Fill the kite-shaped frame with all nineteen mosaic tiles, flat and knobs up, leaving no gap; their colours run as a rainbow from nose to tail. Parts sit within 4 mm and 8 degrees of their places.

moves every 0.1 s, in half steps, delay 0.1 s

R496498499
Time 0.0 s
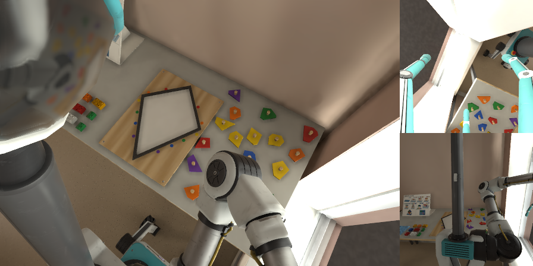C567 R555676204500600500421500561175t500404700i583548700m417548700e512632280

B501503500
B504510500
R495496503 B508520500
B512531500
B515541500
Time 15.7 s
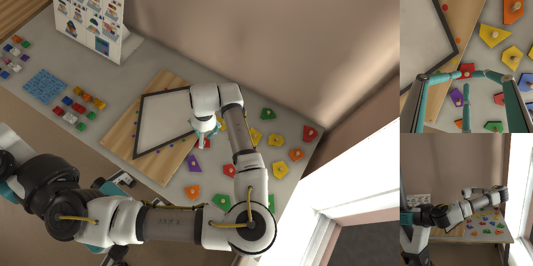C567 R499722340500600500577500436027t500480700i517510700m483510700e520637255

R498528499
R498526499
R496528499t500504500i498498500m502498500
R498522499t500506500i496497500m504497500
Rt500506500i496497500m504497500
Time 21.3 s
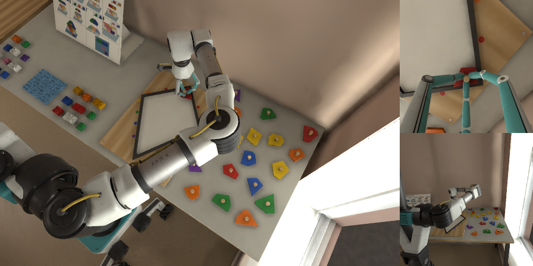C567 R480727397499600501547499588008t500490699i510505699m491504697e508641313

hold
R500502500
R500494500
R500486500i490496497m505499500
R500480500
R498482499
Ri491493496m509496497
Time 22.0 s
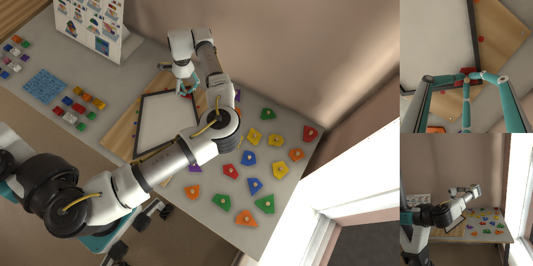C567 R480726397499600501547500588009t500491699i510507699m490506699e508640312

hold
R496496499
hold
hold
R499504497501500504500
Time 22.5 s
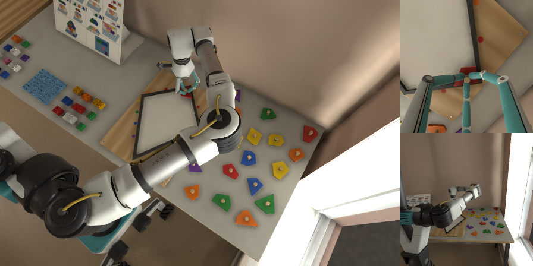C567 R480725397499600501547500588009t500491699i510506699m490506699e508640312

R497512497502498507500
R499518497
R499518497
R498514499502500501500i490495496m507497498
R499514502
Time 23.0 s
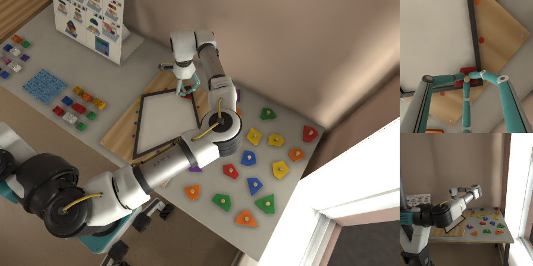C567 R480727397496600502546500589008t500490699i511506699m492505698e509642311

R501514503m504499500
hold
hold
R500504500
R500496500e500494500
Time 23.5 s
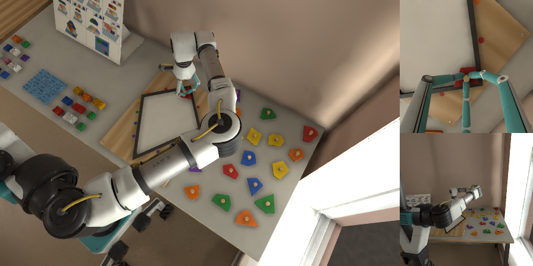C567 R480727397496600502546500589008t500489700i511505699m492505697e509642311

R500488500
R500482500
R498484499
R498488499
Ri491493496m507497498
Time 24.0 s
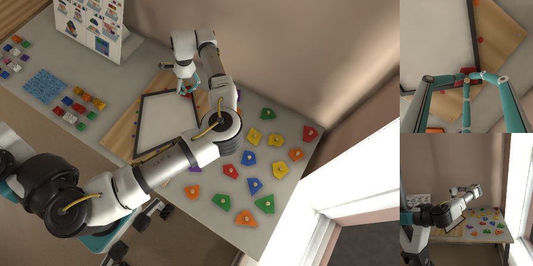C567 R480725397496600502546500589009t500491699i510507699m490506699e509640311

hold
hold
R496504499
R494512498498498499500
R494518498
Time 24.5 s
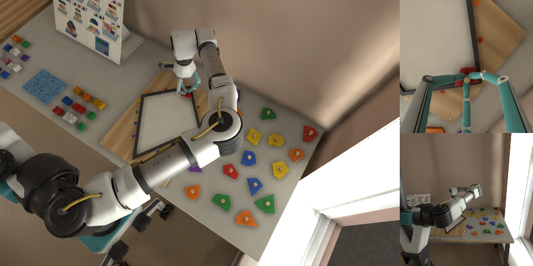C567 R480726397496600502546500589009t500491699i510506699m490506699e509641311

R496518501
R497516501
R499518502
Rt501508497i489495496m504499500
hold
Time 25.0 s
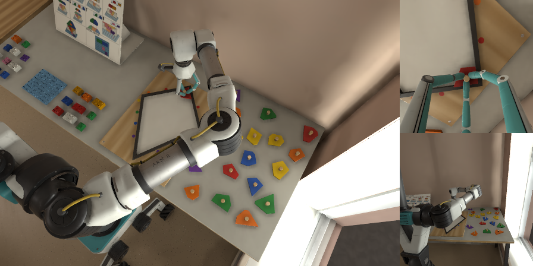C567 R480727397496600502545500589008t500489700i511505699m492505697e508641312

hold
R500506500
R500498500
R500490500
R500482500
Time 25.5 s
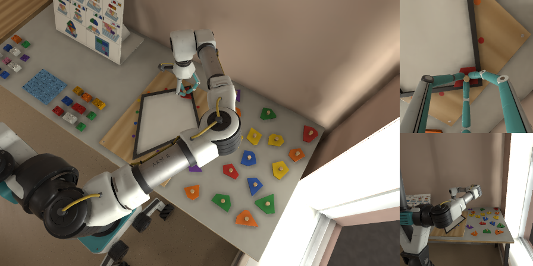C567 R480727397496600501545501589008t500490699i510506699m491505698e508641312

hold
R498488499
Ri490493496m506496498
Rt500504499i494495497m504497499
hold
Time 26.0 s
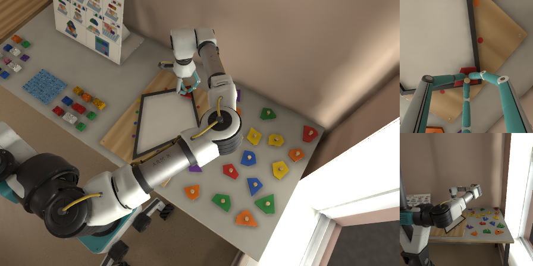C567 R480725397496600501545501589009t500491699i510507699m490506699e508640312

Ri493494497
R494498498501498496500m505498498
R489500494503494492500
R488500492503494491500
hold
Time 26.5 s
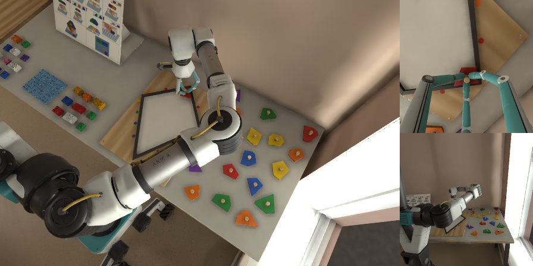C567 R479725397499600502543498590009t500490699i510506699m490506699e508640311

R497502497
R498510499
R498514499
R499512502
R499508502
